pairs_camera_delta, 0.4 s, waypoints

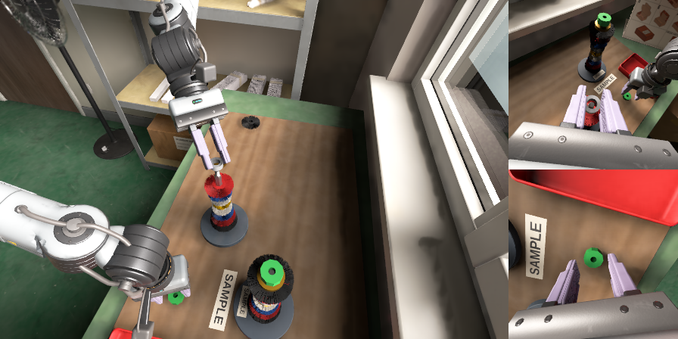R -169 253 514, -2 64 77, -97 18 -17, 45. L -71 -18 466, 34 94 7, -89 34 -31, 24. Base. Camera 615, 2 -64 -77

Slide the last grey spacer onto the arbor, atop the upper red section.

R: position x=+0 y=+0 z=+0 | L: position x=+1 y=+10 z=+4 rotation rx=-0.1 ry=+0.0 rz=+0.0 grip=-9 | base forward=+0 left=+0 turn_left=+0.0
